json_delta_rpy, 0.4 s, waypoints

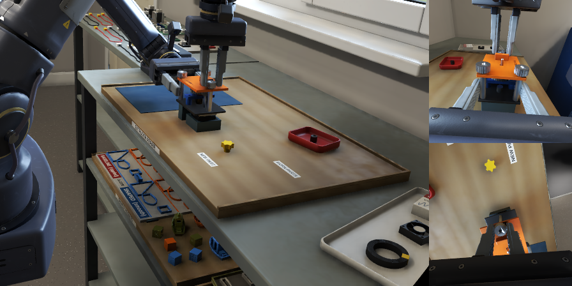R 510 33 124, 0 0 -100, -97 23 0, 20. L 510 117 80, -1 -99 -13, -100 1 0, 65. Camera 37 -844 405, 45 80 -39, 88 -46 8

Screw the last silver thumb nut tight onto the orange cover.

{"right": {"position": {"x": 0.3, "y": 0.8, "z": -0.5}, "rotation": {"roll": -0.1, "pitch": 0.1, "yaw": -7.0}, "grip": 0.26}, "left": {"position": {"x": -0.3, "y": -0.4, "z": -1.4}, "rotation": {"roll": 0.2, "pitch": 0.2, "yaw": -0.1}, "grip": 0.50}}
